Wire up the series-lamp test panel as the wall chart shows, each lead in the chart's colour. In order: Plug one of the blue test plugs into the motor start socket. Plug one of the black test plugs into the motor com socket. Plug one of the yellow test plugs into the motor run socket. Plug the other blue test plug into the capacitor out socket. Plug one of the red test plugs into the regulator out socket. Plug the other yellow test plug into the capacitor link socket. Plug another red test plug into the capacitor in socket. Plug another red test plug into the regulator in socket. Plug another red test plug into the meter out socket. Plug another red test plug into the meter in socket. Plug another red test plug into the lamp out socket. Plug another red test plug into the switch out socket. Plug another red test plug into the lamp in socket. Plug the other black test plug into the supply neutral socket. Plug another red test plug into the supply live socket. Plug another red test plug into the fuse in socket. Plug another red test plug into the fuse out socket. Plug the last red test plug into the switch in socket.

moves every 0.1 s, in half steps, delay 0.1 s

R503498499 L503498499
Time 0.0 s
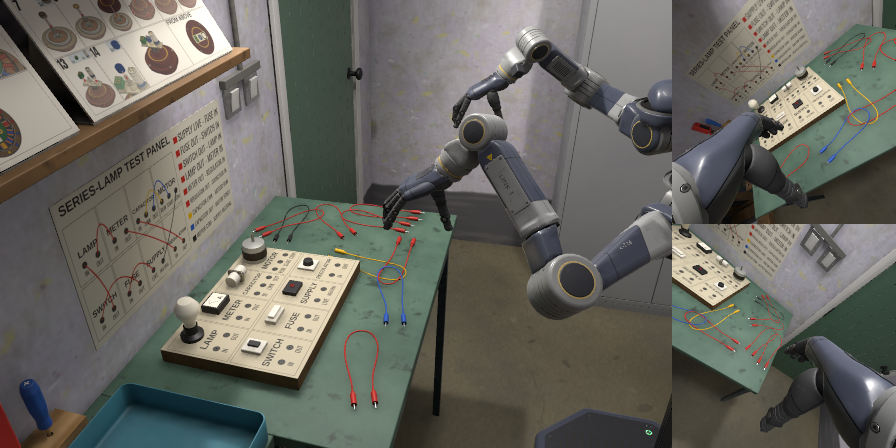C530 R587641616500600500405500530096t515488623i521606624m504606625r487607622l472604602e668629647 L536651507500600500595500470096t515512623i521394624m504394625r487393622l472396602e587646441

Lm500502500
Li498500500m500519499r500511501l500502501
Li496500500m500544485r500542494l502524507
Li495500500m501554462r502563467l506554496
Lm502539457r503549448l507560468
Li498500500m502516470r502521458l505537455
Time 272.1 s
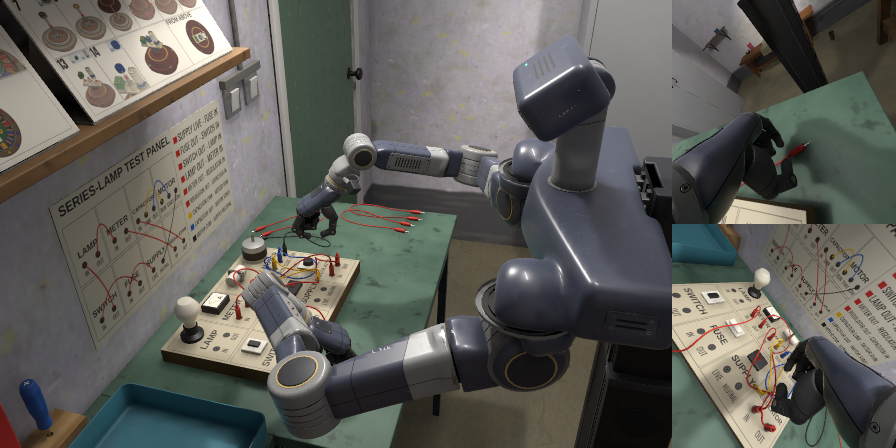C530 R479681545500600500400500491010t517529606i518565608m506544574r490540566l479539559e578650571 L489715466501600499400501491010t518471606i518435608m506457574r490459566l478461559e484655396

L501498498
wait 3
R501500496
hold
hold
R501498496
hold
hold
L508514497500496500500
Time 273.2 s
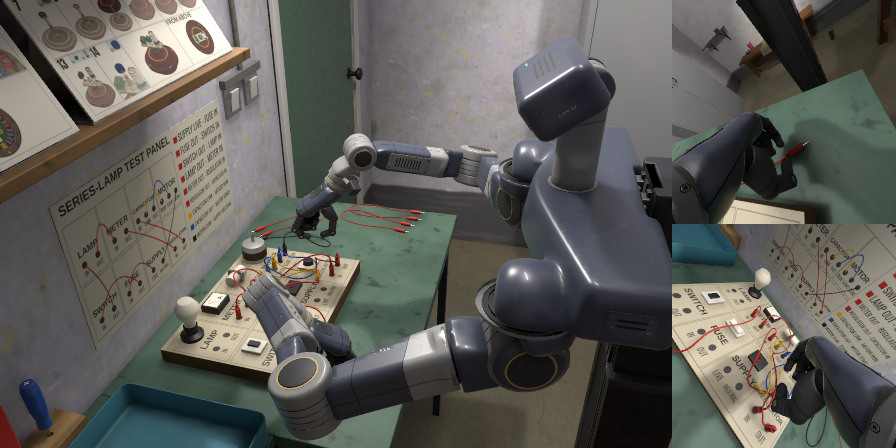C530 R479682545500600500400500491010t517529606i518565608m506544574r490540566l479539559e577650571 L489715466500600499400500490010t518471606i518435608m506457574r490459566l478461559e484655396

L515528495500494500500
L512530496
L506526496500498500500
L501520496
L501512498
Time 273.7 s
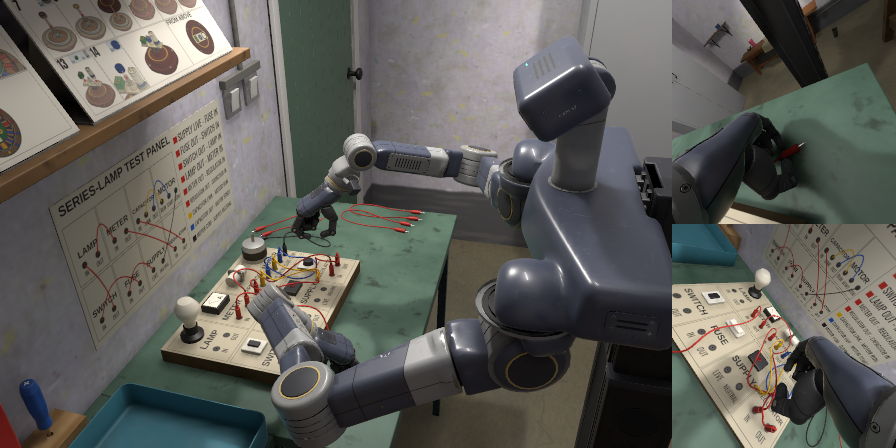C530 R479682545500600500400500491010t517529606i518565608m506544574r490540566l479539559e577650571 L491722465501600499401500487010t518471606i518435608m506457574r490459566l478461559e486659395

L501506498
Le499496502
Lt499500500
hold
Lt499497500i500503501
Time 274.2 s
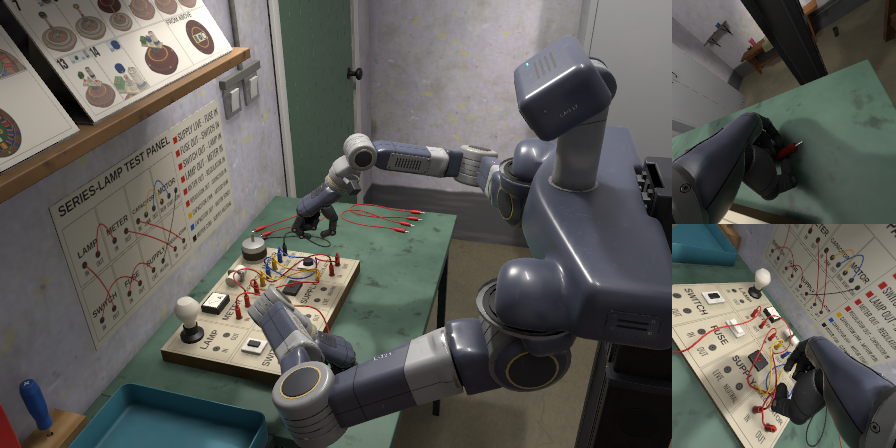C530 R479682545500600500400500491010t517529606i518565608m506544574r490540566l479539559e577650571 L491723465501600499401501487010t518471606i518436607m506457574r490459566l478461559e486659395

Lt500496501i500504501
hold
Lt500497501i500504501
Li500504501
Lt500498500i500504501
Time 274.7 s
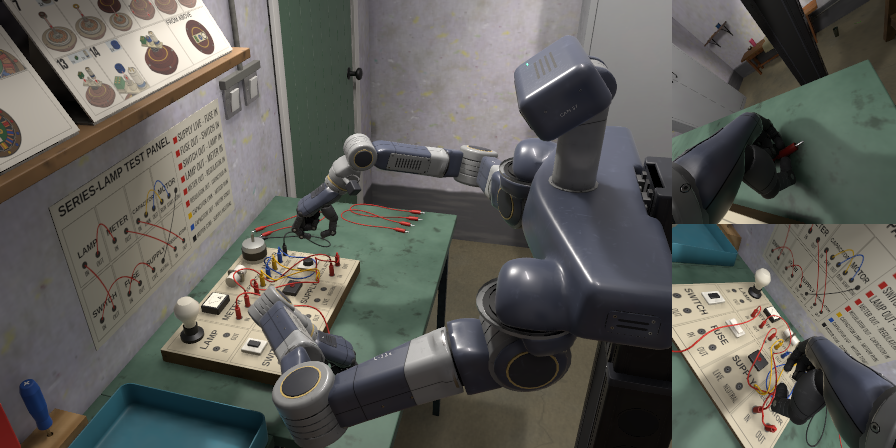C530 R480682545500600500400500491010t517529606i518565608m506544574r490540566l479539559e577650571 L491722465501600499401501487003t517467606i518440607m506457574r490459566l478461559e486658395

Lt500497500i500505500
Lt500499499i500502499
Lt501493496i501507496m500500497r500500498l501500498
Lt502488493i503512493r500500497
Lt502487493i503512493m500500497l501500497
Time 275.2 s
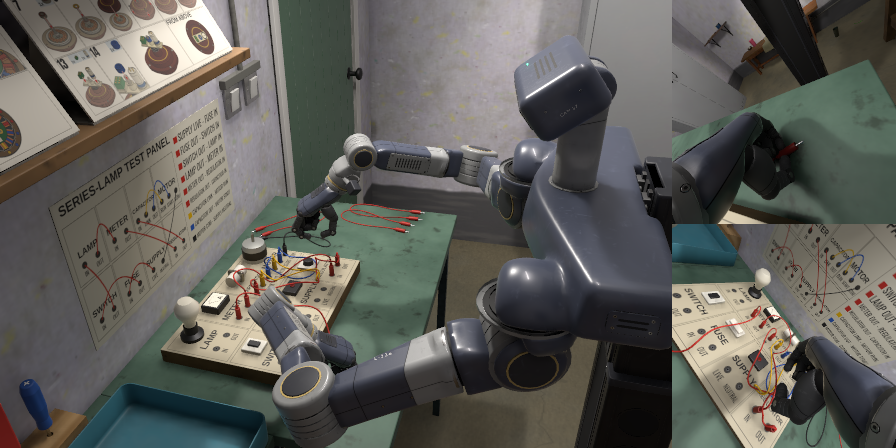C530 R479682545500600500400500491010t517529606i518565608m506544574r490540566l479539559e577650571 L491723465501600499401501487000t517465605i519443606m506456572r490459565l479461558e486659395

Lt502486493i500513494m500500497r500500497
L501498496i496511495m500500497r500500497l500500498
L498484499m500500497l500500498
L492464503502500501500i501513493m500500497r499500497l500499498
L474436516504498501500
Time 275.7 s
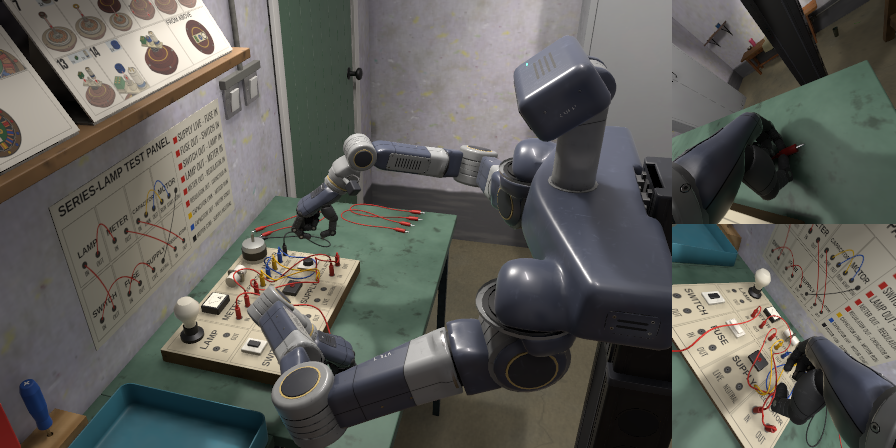C530 R479682545500600500400500491010t517529606i518565608m506544574r490540566l479539559e577650571 L490721465501600499401501487000t517464606i518444608m507456568r491460561l479460554e485657395

L453418527507494503500i503513492m500500497r500499497l500499498e488456519
L433424538520486504500e490460515
L419440548530480505500
L412458549535476509500t504487493m500499498r500499499l500499499
L412472549538474513500
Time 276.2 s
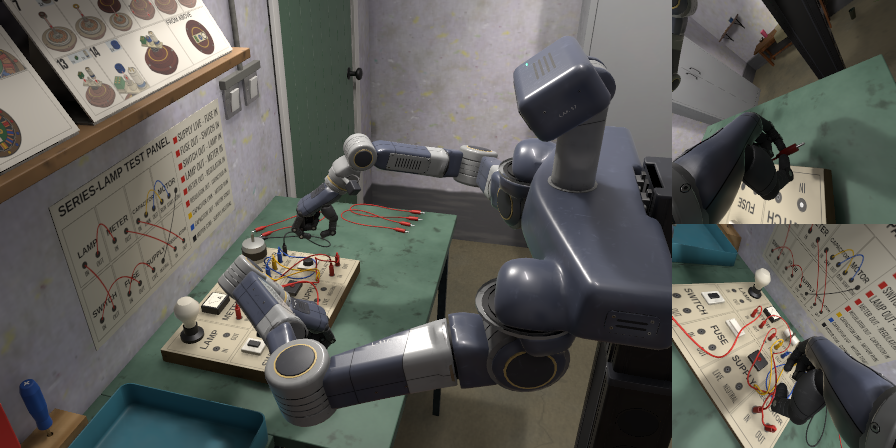C530 R479682545500600500400500491010t517529606i518565608m506544574r490540566l479539559e577650571 L473702476496599516403500475000t517464606i519444608m507456564r490459557l478459552e483650398

L409482550539474515500e502508507
L409490550539474515500r499499499l500500499e501508513
L409496550536474518500e505518519
L411504551535474520500e506520524
L415510548536474523500
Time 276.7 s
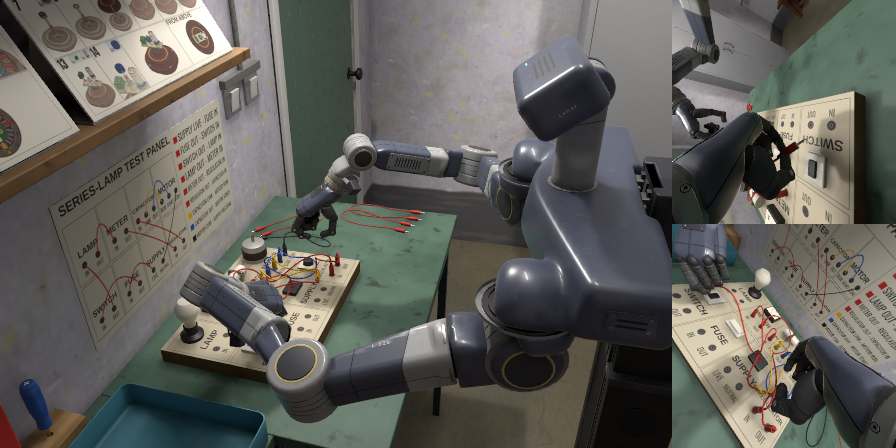C530 R479682545500600500400500491010t517529606i518565608m506544574r490540566l479539559e578650571 L447698492476586545412500453000t519464606i519444607m507455563r490457556l478458551e484653402

L420516544535474525500
L429520539530476522500
L439524534524478520500
L458526524516486515500
L473526513509492510500
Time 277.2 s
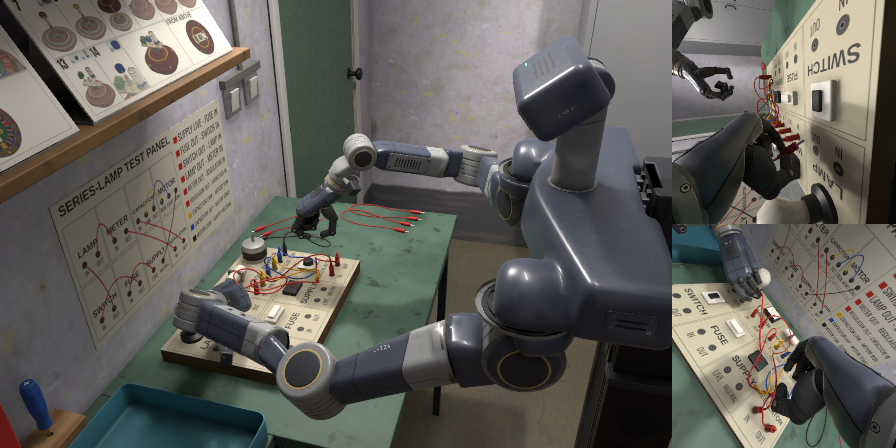C530 R479682545500600500400500491010t517529606i518565608m506544574r490540566l479539559e578650571 L426703504451565558424500435000t519464606i519444607m507455563r490457556l478458551e487661410

L488522504
L498516499
L503510497
hold
hold
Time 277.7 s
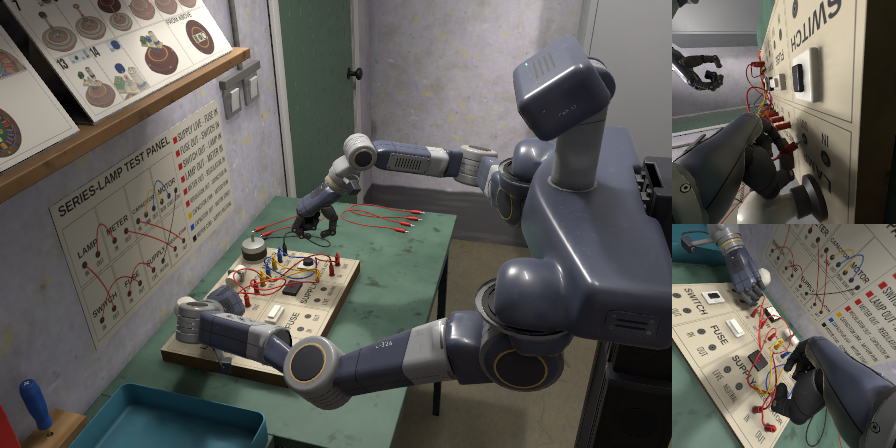C530 R480682545500600500400500491010t517529606i518565608m506544574r490540566l479539559e578650571 L423706506447562559426500433000t518464606i519444608m507455563r490457556l478458551e488662413

L505500493
L505496493
L506496491
L506498491
L506502491
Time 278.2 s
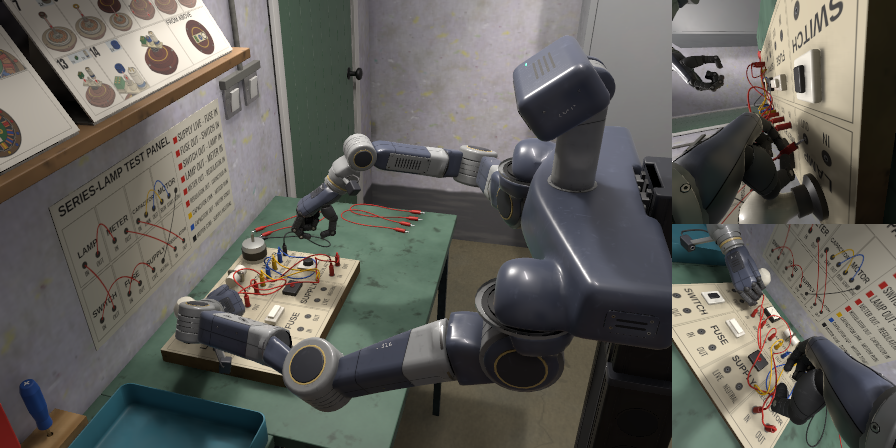C530 R479682545500600500400500491010t517529606i518565608m506544574r490540566l479539559e578650571 L424705505447562558426500433000t519464606i519444607m507455563r490457556l478458551e488662411

L505506493
L506508491
L505508487
L505512487t502487493i503513491
L506516490
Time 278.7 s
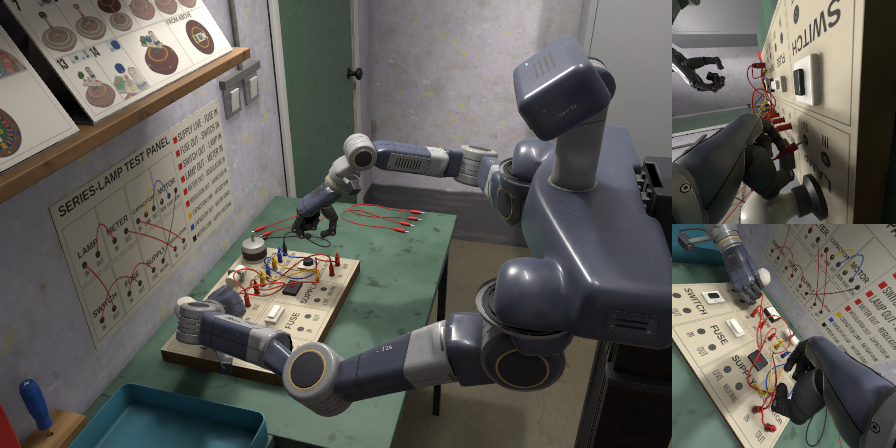C530 R480682545500600500400500491010t517529606i518565608m506544574r490540566l479539559e578650571 L424705504447561559426500433000t518464606i519444608m507455563r490457556l478458551e488663410

L506516491
hold
hold
hold
hold
hold
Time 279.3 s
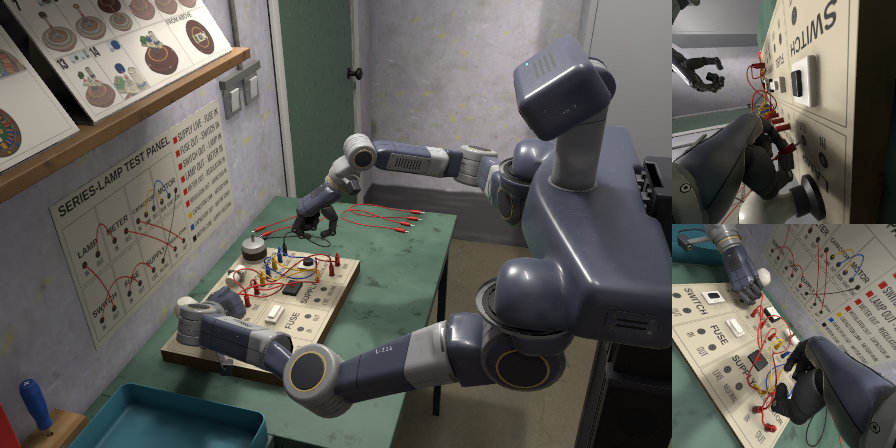C530 R480682545500600500400500491010t517529606i518565608m506544574r490540566l479539559e577650571 L424706504447562559426500433000t516464605i519444607m507455563r490457556l478458551e488663410

L504500491
L504490491
L503492497e496490500
L503494503
L501500503
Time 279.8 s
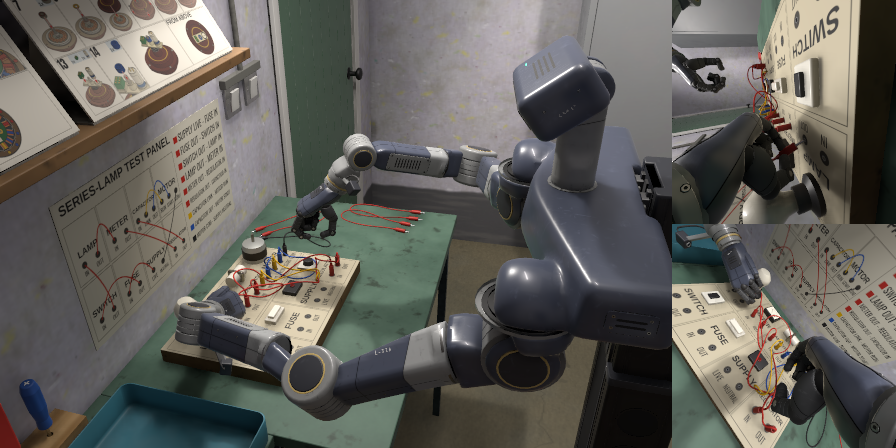C530 R479682545500600500400500491010t517529606i518565608m506544574r490540566l479539559e577650571 L424705504448562558426500433000t518464605i519444607m507455563r490457556l478458551e488662409

L503504497
L506504491
L505504487
L506508490
L506514491
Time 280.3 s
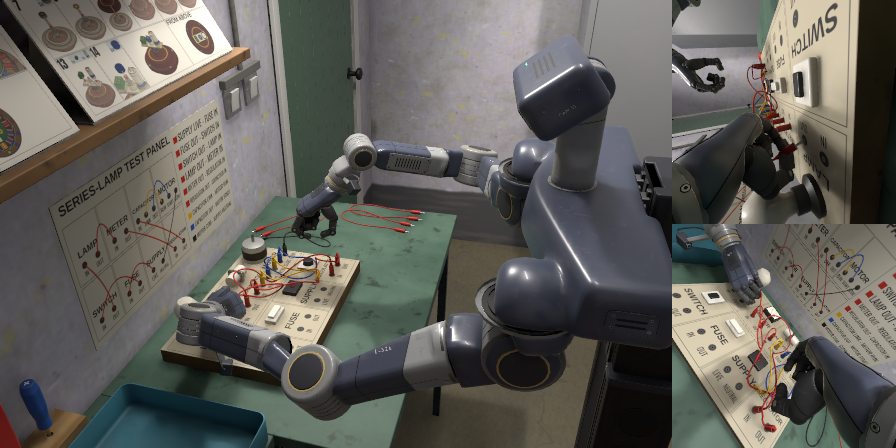C530 R480682545500600500400500491010t517529606i518565608m506544574r490540566l479539559e578650571 L424705503447562559426500433000t517464605i519444607m507455563r490457556l478458551e488663408

hold
hold
hold
L504498491
L503486493
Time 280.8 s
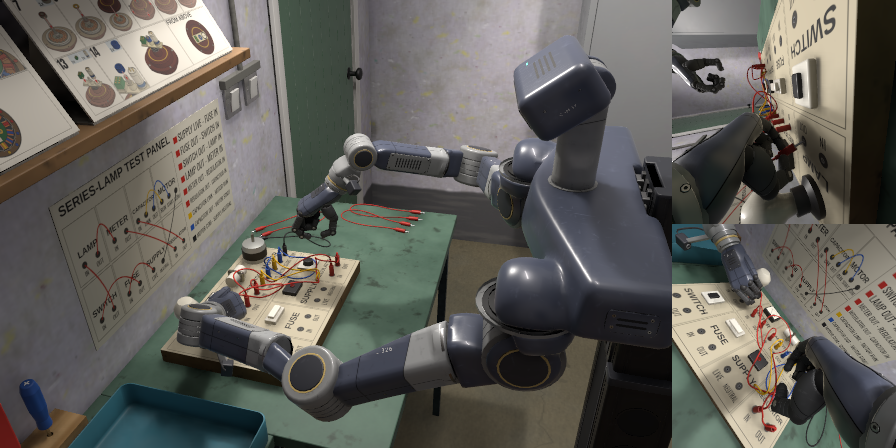C530 R480682545500600500400500491010t517529606i518565608m506544574r490540566l479539559e577650571 L425706504447562559426500433000t516464605i519444607m507455563r490457556l478458551e488663408

L503486497
L506490502
L506502502
L505506498
L504506491
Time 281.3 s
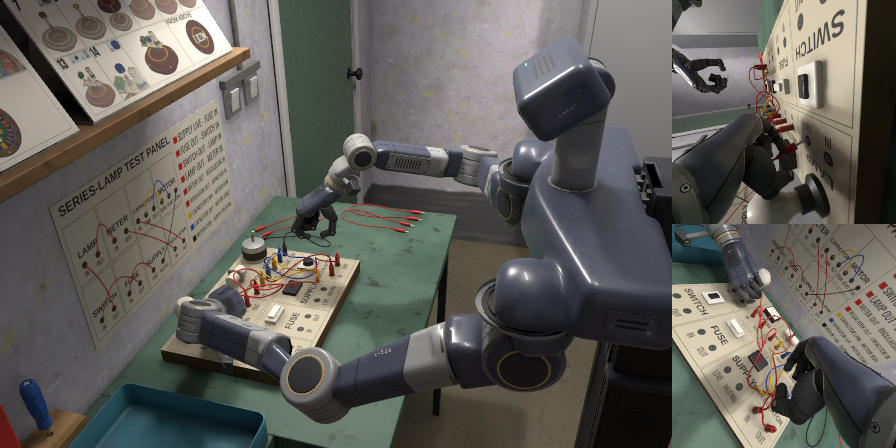C530 R479682545500600500400500491010t517529606i518565608m506544574r490540566l479539559e578650571 L425705503448562558426500433000t518464605i519444607m507455563r490457556l478458551e488663408

L503506488
L504508491
L504510495
hold
L506508496
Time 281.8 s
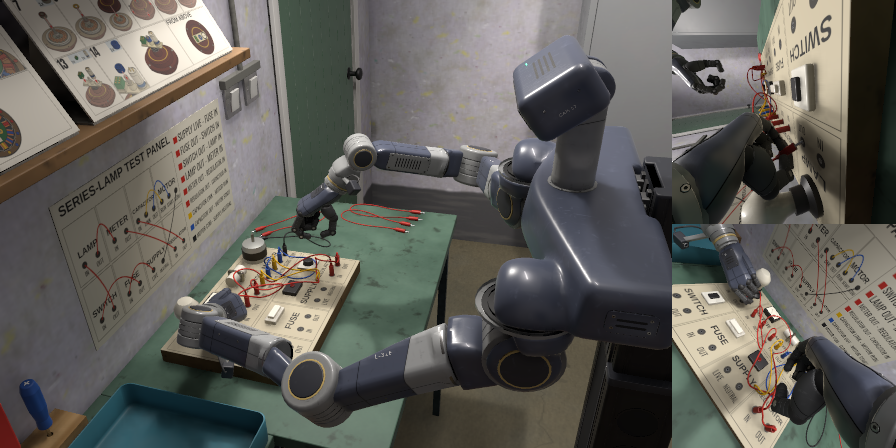C530 R480682545500600500400500491010t517529606i518565608m506544574r490540566l479539559e578650571 L425706503447562559426500433000t517464605i519444607m507455563r490457556l478458551e488664407

Lt504488494
hold
hold
L507506492t504489495i503512492
L511504489499500497500t504490496
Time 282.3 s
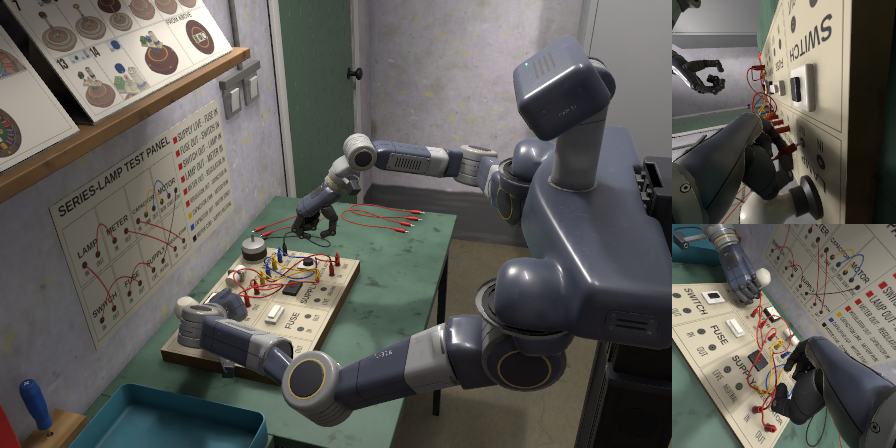C530 R479682545500600500400500491010t517529606i518565608m506544574r490540566l479539559e578650571 L425706503447562559426500433000t516464605i519444607m507455563r490457556l478458551e488664406

L511506487495500496500i502511493
L512506485493500495500
L513506484492500493500t503490496
L508508480488500491500t502489494i496511493
L503506482491500494500i494510494
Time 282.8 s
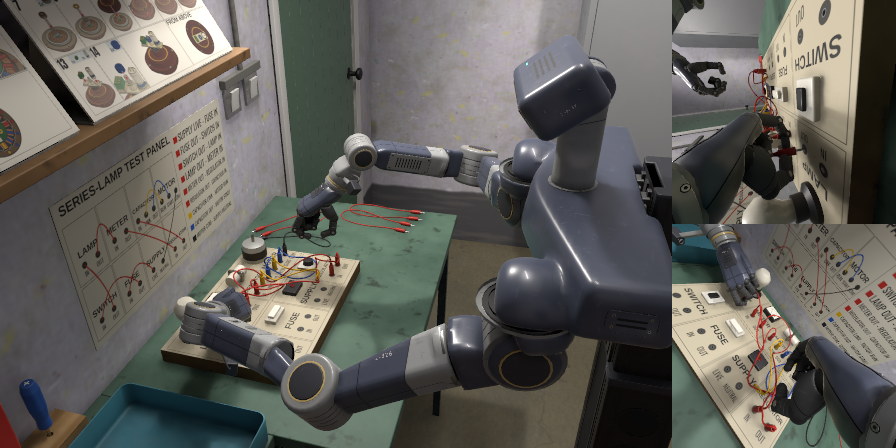C530 R480682546500600500400500491010t517529606i518565608m506544574r490540566l479539559e578650571 L429706501451567556425501433000t516464606i527444608m507455563r490457556l478458551e487663405

hold
hold
Lt504489495i499512493
Li501512493
L504506500t505483490i500517488
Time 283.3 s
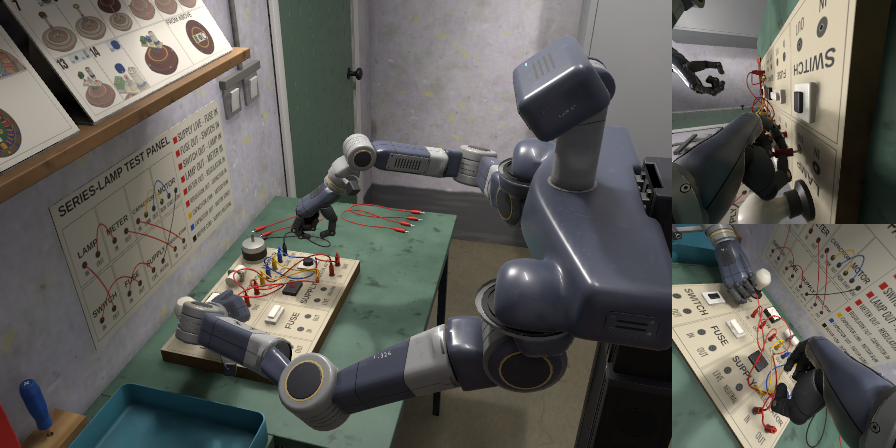C530 R479682545500600500400500491010t517529606i518565608m506544574r490540566l479539559e577650571 L428707499452569554426500433000t515463605i524444608m507455563r490457556l478458551e487662404

L503510497t506480488i499519487
L503514497t507480488i504519487
L502516494
L500518494
L499520491
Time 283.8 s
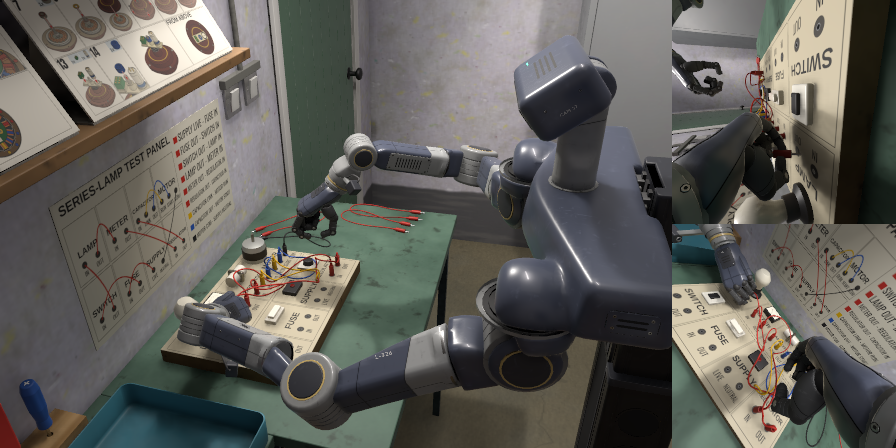C530 R480681545500600500400500491010t517529606i518565608m506544574r490540566l479539559e578650571 L429708500452569554425500433000t511463604i519445607m507455563r490457556l478458551e488663405

L499522491501500498500
L497522490
L496522488
L496522488498500499500
L498514493
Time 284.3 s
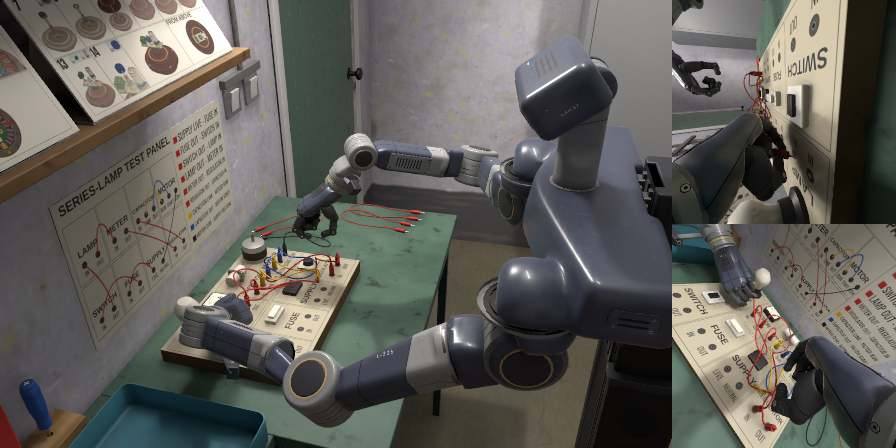C530 R480682545500600500400500491010t517529606i518565608m506544574r490540566l479539559e577650571 L428711500453569554425501433000t509461603i519445607m507455563r490457556l478458551e488664407

L501512496
L502512494
L502510494500502500500
L502510494
hold
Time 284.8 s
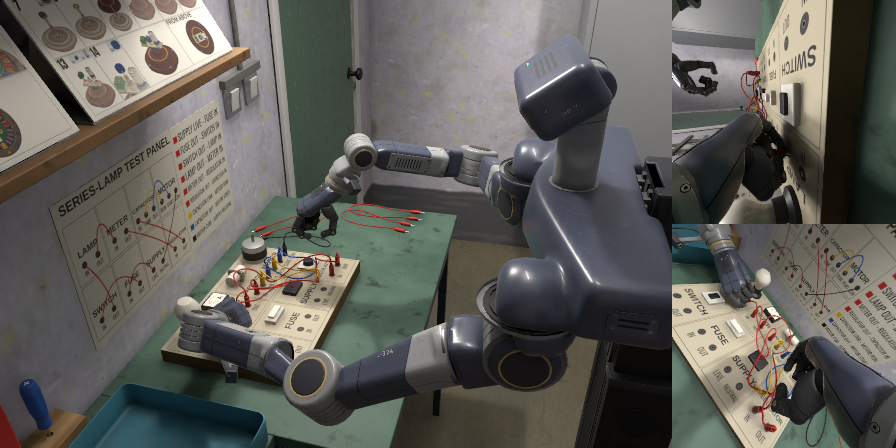C530 R480681545500600500400500491010t517529606i518565608m506544574r490540566l479539559e577650571 L428712500453570555425501434000t509461603i519445607m507455563r490457556l478458551e488664408

hold
L502514494
L504518495499500502500
L502522494
L500524496
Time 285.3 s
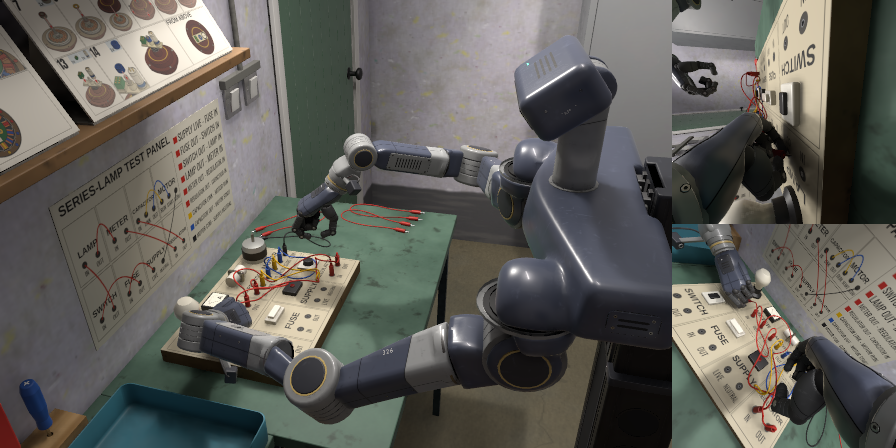C530 R480681545500600500400500491010t517529606i518565608m506544574r490540566l479539559e577650571 L428712500453569555425500434000t508462603i519446607m507455563r490457556l478458551e488664408

L498526493
L495526490
L496526488
L497528486
L498528484
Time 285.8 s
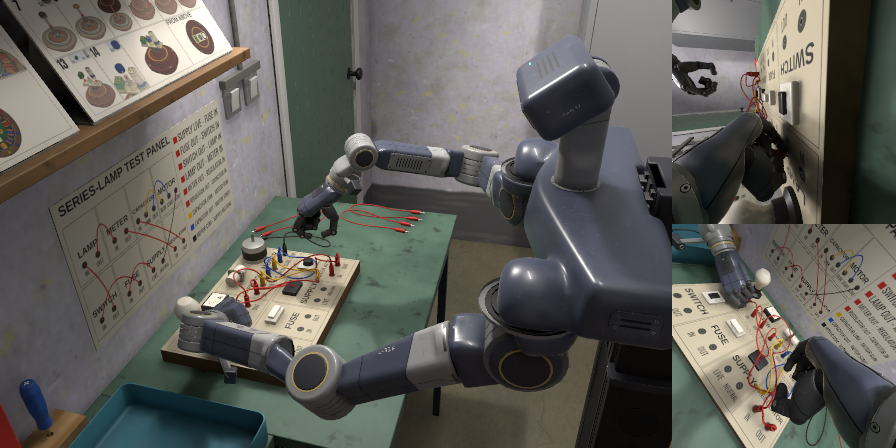C530 R480682545500600500400500491010t517529606i518565608m506544574r490540566l479539559e577650571 L428712500453569555424501435000t508462603i519446606m507455563r490457556l478458551e488664410

L502528484
L503530486
L505530487
L504530489
L500530489
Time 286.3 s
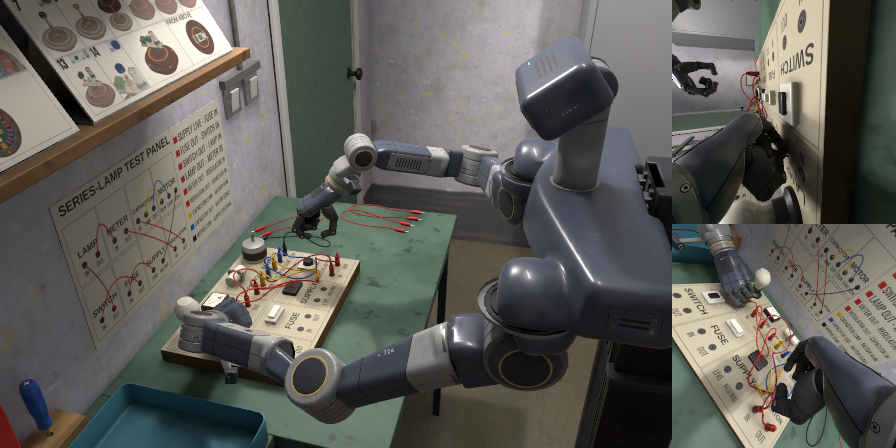C530 R480682545500600500400500491010t517529606i518565608m506544574r490540566l479539559e577650571 L428712500453569555425501434000t508462603i519446606m507455563r490457556l478458551e488664408

hold
hold
hold
L500514494t510483492i503516491
L501500498t505492497i502508496
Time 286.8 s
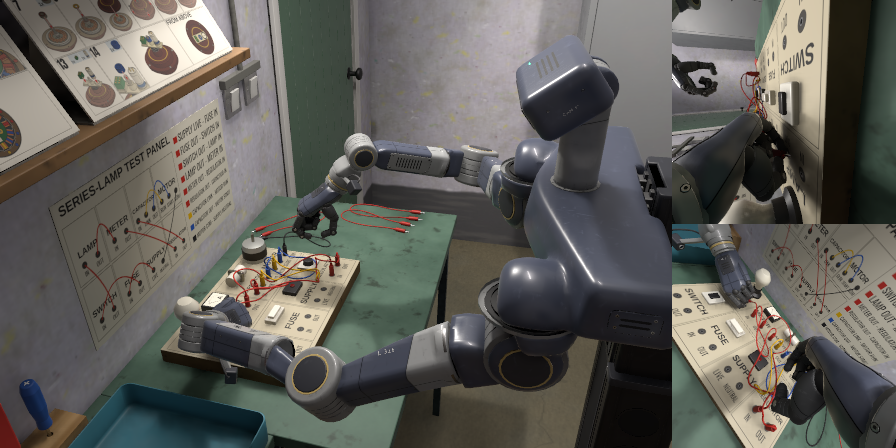C530 R480682545500600500400500491010t517529606i518565608m506544574r490540566l479539559e577650571 L428712500453569555425501434000t508462603i519446606m507455563r490457556l478458551e488664409

L501498498501500503500t500501500i500501500
L501500496501500503500t500502500i499499499
L501500496t500503500i498498499
Lt501504500i500497499
L503494497t503509500i498490500m500501504r500502502l500501501
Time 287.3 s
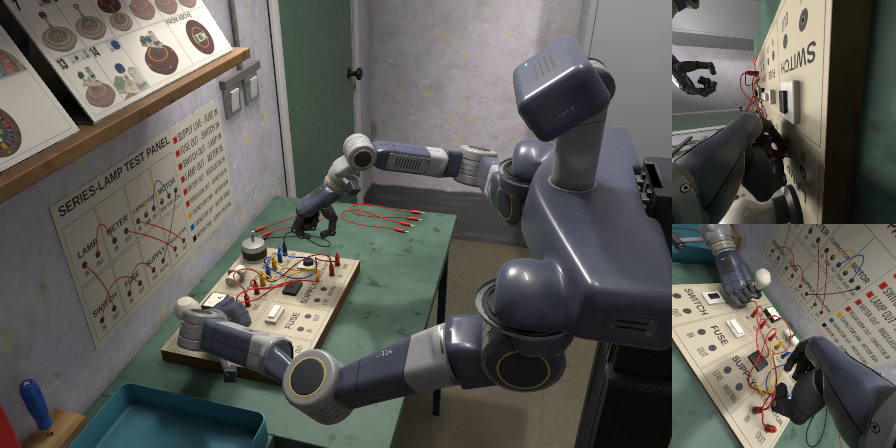C530 R479682545500600500400500491010t517529606i518565608m506544574r490540566l479539559e577650571 L428712500452569554425500434002t508466604i519443606m507455563r490457556l478458551e488664408

L504490495t506511502i497488501m500501506r500502506l501502506
L506480490t507506502i498492501m500500506r500500505l500501504
L508466480t506501502i500498501m500500506r500500503l500501502
L510452459m500500505r500500502l500500502
L512442436497498497500m500500504r500500502
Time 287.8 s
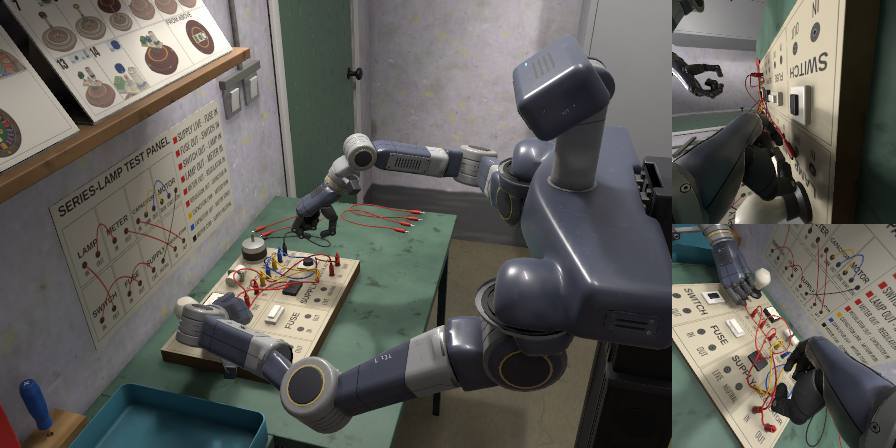C530 R479682545500600500400500491010t517529606i518565608m506544574r490540566l479539559e578650571 L429705496452569554425500434015t516474606i517432607m507456572r490459562l478460555e487664400

L513444417491492490500r500500502e492474422
L515448407485488483500t501500500r500500502l501500502
L515456401478484479500r500500502
L515460401476482473500
L514464398477480472500r500501501l500500501e501454447
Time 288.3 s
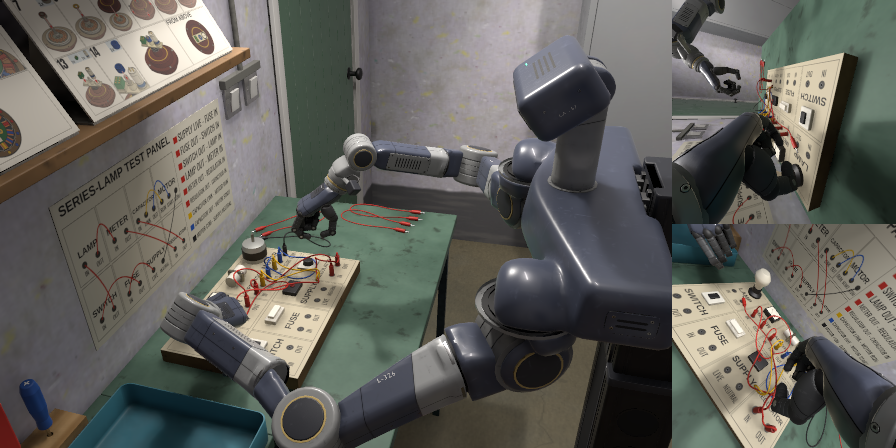C530 R479682545500600500400500491010t517529606i518565608m506544574r490540566l479539559e578650571 L433692470459583537433500425014t517474606i518433608m507456574r490459565l479460558e487656379

L514466394476478469500e505452448
L515466390476478467500r500501501e507458455
L515468390478478468500l501501501e510462459
L516472394479478466500e508466469
L515476401480478464500e506470479
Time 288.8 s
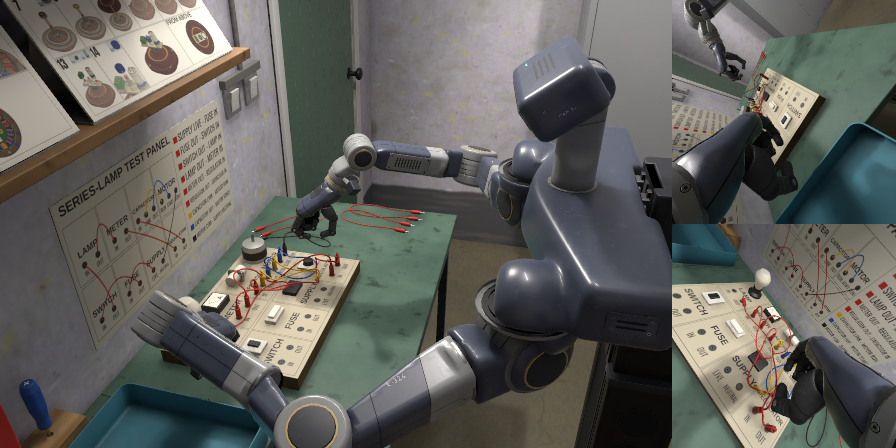C530 R479681545500600500400500491010t517529606i518565608m506544574r490540566l479539559e577650571 L437684440481597511450500413014t517474606i518433608m507456574r490460566l479461560e490644366

L513480413483480467500e507474483
L509484426489484474500
L509488445493492484500
L506492464497496492500
L505494483
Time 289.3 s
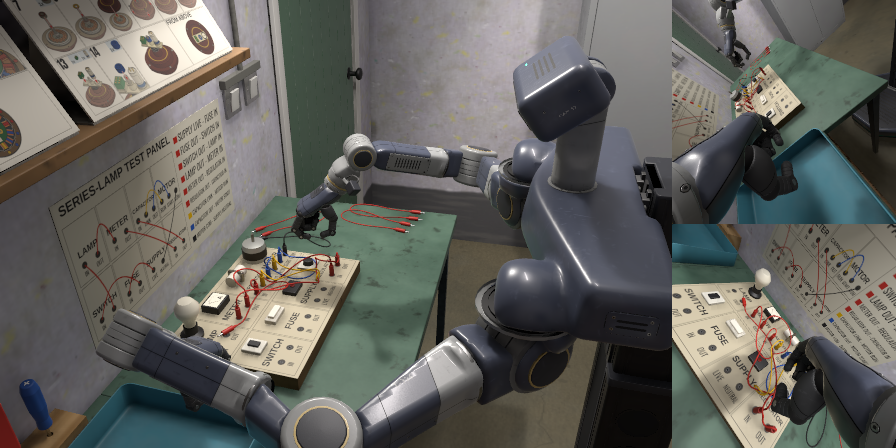C530 R479682545500600500400500491010t517529606i518565608m506544574r490540566l479539559e577650571 L440681422500600501461500408014t517474606i518433608m507456574r490460566l479461560e492641361

hold
hold
L502500501
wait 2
L503500499
hold
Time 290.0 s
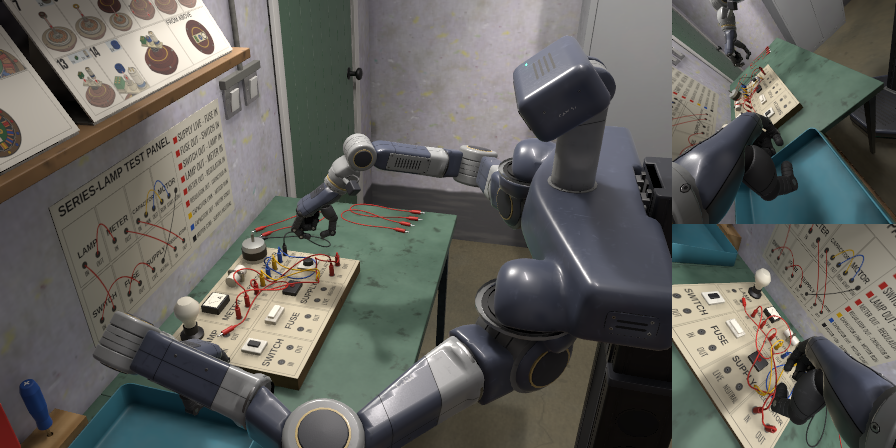C530 R479682545500600500400500491010t517529606i518565608m506544574r490540566l479539559e577650571 L440680421500600500462500408014t517474606i518433608m507456574r490460566l479461560e492641361

hold
R495498490502504501500 L504500501
R489498479502510501500
R478500468504516501500 L503500499
R466504461506522500500
R457506455508528501500
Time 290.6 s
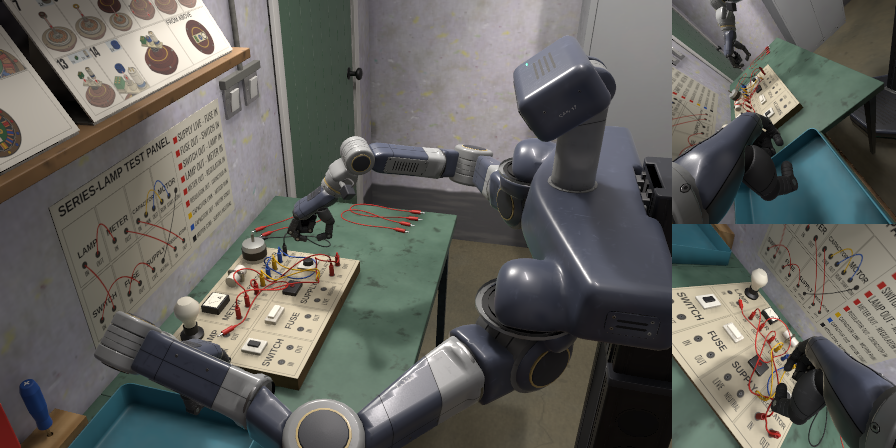C530 R475682540500600502400500500010t517529606i518565608m506544574r490540566l479539559e570648570 L441681421500600500462500408014t517474606i518433608m507456574r490460566l479461560e492641360

R452508451509532499500e417476476
R446510445509534499500e404474465
R440512440509536499500e395478450
R436516434507536498500
R434520431507536498500
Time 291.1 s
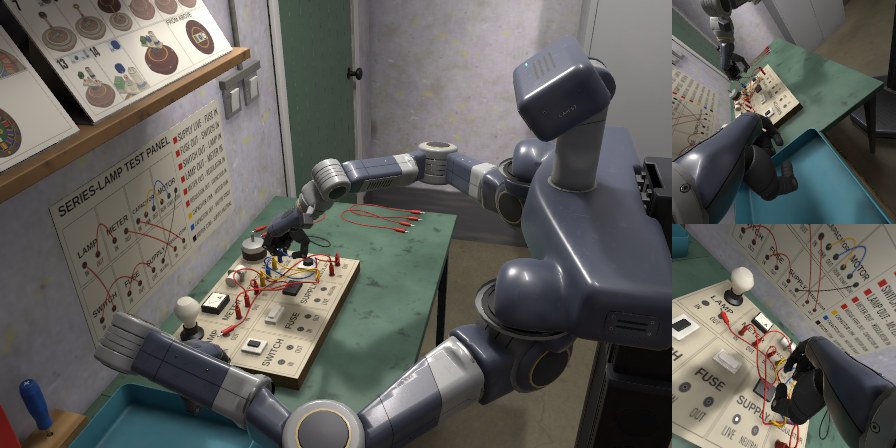C530 R460685526503600509405500531010t517529606i518565608m506544574r490540566l479539559e544643559 L441681421500600500462500408014t517474606i518433608m507456574r490460566l479461560e492641360

R434522433508534497500
R437524437508534497500
R443528441508532497500e420496391
R449532448508530497500e435496391
R455532455505526498500
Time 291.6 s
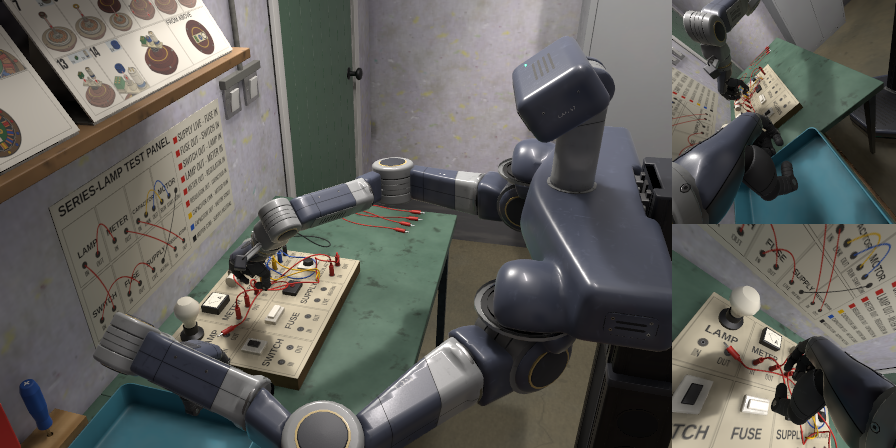C530 R443692509511598514419501559010t517529606i518565608m506544574r490540566l479539559e521642531 L440681421500600500462500408014t517474606i518433608m507456574r490460566l479461560e492641360

R461536461504520500500
R470542471503514499500
R478544479502508501500
R490538487
R498528495
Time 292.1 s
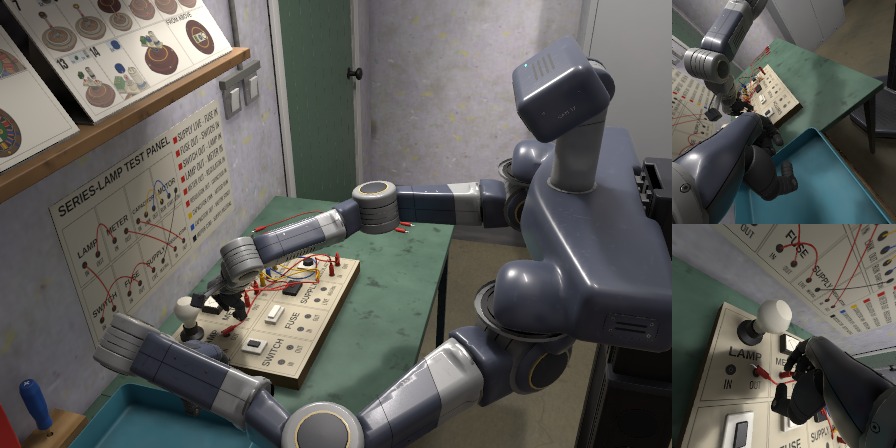C530 R433703500515598515429500571010t518529606i518565608m506544574r490540566l479539559e515646511 L440681421500600500462500408014t517474606i518433608m507456574r490460566l479461560e492641360

R500514500
R502504501
hold
hold
hold
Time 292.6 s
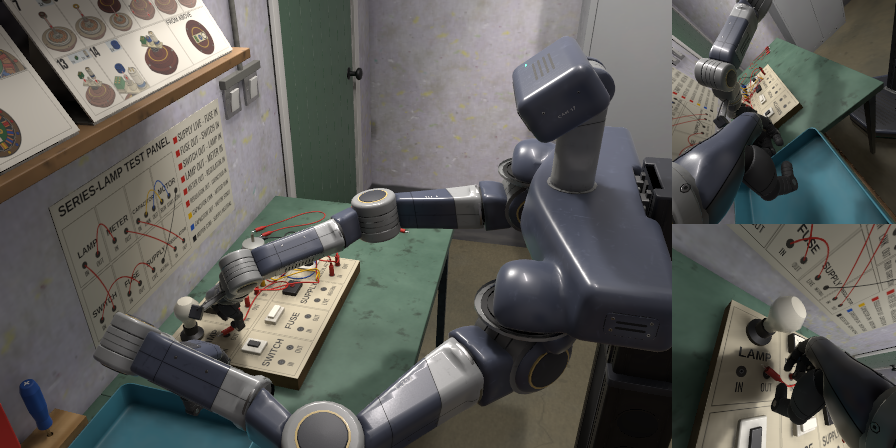C530 R433706499514598515429499570010t517529606i518565608m506544574r490540566l479539559e515647510 L440681421500600500462500408014t517474606i518433608m507456574r490460566l479461560e492641360

hold
R505498504
hold
R505498504
hold
hold
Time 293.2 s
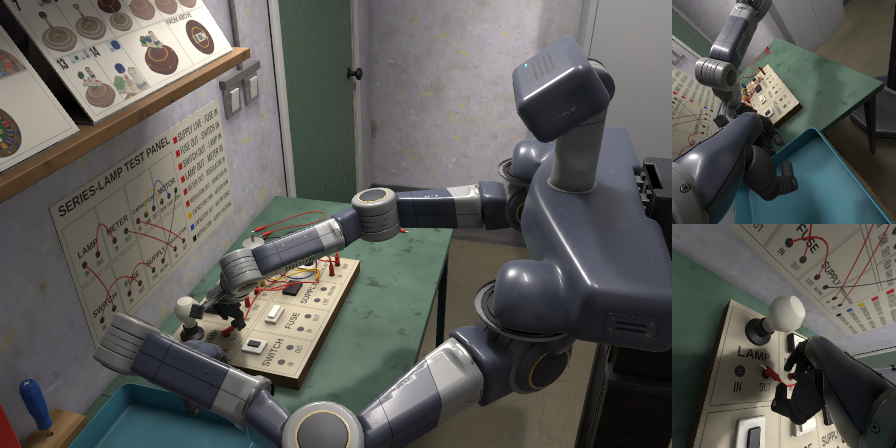C530 R433706500514598515429499570010t517529606i518565608m506544574r490540566l479539559e515647511 L440681421500600500462500408014t517474606i518433608m507456574r490460566l479461560e492641360

hold
R502512505
R499526508
R500530506
R501524503
R504518501500500500500
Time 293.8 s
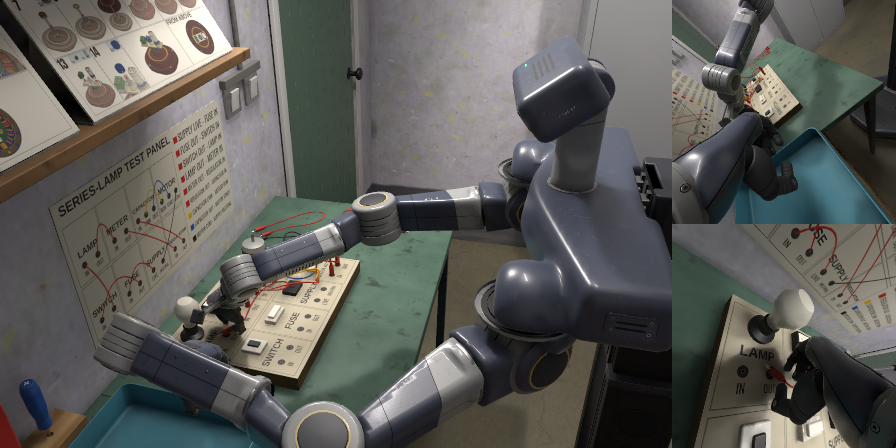C530 R433711501514598515429500570010t517529606i518565608m506544574r490540566l479539559e515650510 L440681421500600500462500408014t517474606i518433608m507456574r490460566l479461560e492641360

R504512501
hold
R504502500
hold
hold
Rt500505500i500496501
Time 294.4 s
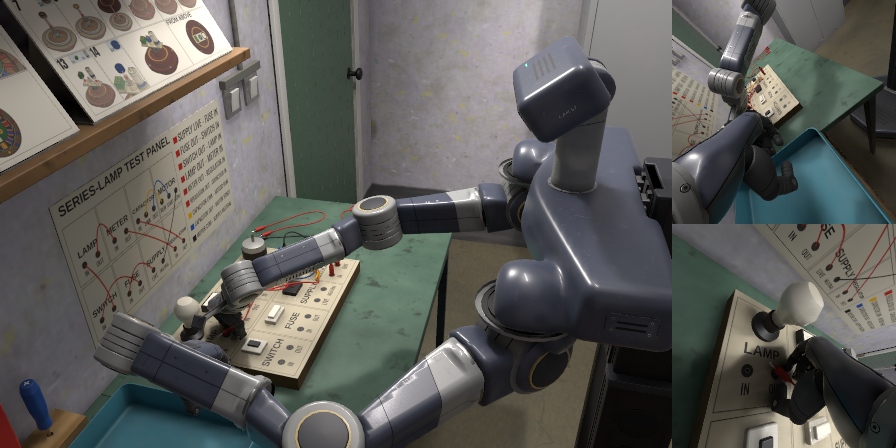C530 R433713501514598515429499571010t517529606i518564607m506544574r490540566l479539559e515651509 L440681421500600500462500408014t517474606i518433608m507456574r490460566l479461560e492641360

hold
L502498501
Rt500502500i501495500
hold
Rt500502500i501495500
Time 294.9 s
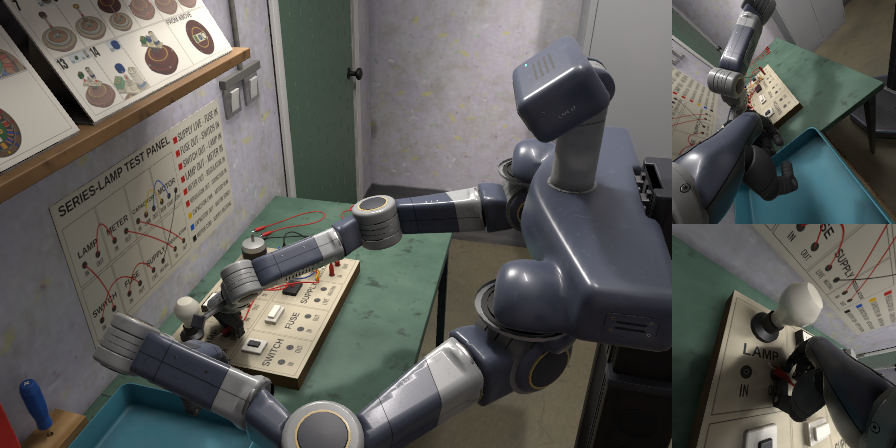C530 R432713501514598515429499571002t517534606i518560607m506544574r490540566l479539559e515651509 L440681421500600500462500408014t517474606i518433608m507456574r490460566l479461560e492641360

Rt500502500i500495500
Rt500498500i499500500
Rt501503497i501495497m500500499r500500498l500501499
Rt501510494i502490494m500500497r500500497l500500498
Rt502514492i503487493r500500497l501500497
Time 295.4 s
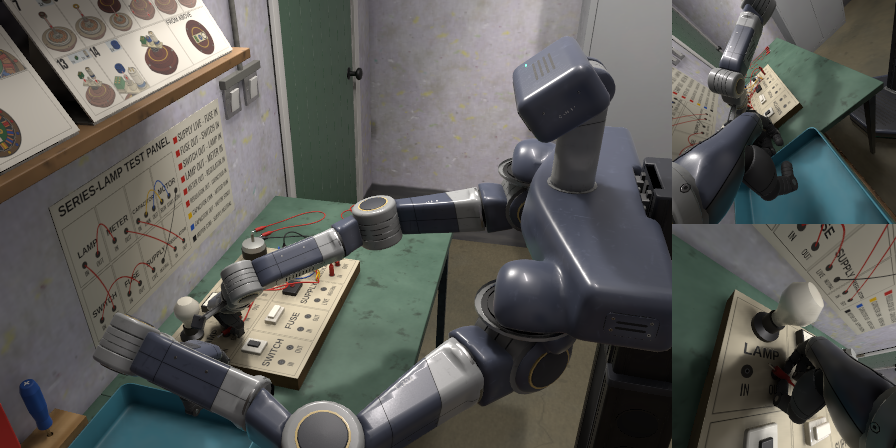C530 R432713501514598515429499571000t518536605i519558606m506544573r490540565l479539558e515651509 L440681421500600500462500408014t517474606i518433608m507456574r490460566l479461560e492641360

Rt501512494m500500497r500500497l501500497
Rt501512494i502487493m500500497r500500497
Rm500500497r500500497l500500498
R505496498i501487493m500500497r500500497l500500498
R510486497498498499500t503512494i498487493m500500497l500501498
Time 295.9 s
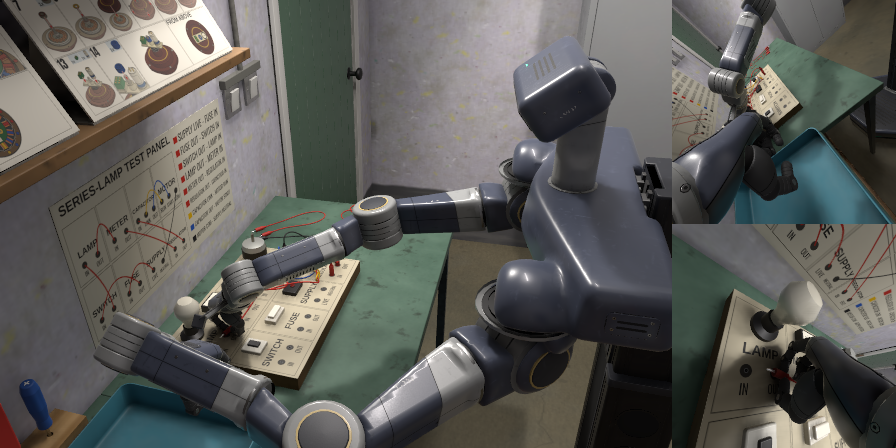C530 R433713501514598515429499571000t516537604i522557607m506544568r490540560l479539554e515651509 L440681421500600500462500408014t517474606i518433608m507456574r490460566l479461560e492641360

R517478500497494501500t503510495i499488493m500500497r500501497l500501498
R525476503497486503500t502506498i501492496m500500497l500501498e510490556
R533482504497480503500t502504499i499494497m500500497r500501498
R535492503495476502500t502506498i497493496m500501498l500501499
R533502502495478502500t502505497i500494496r499501499l500501499
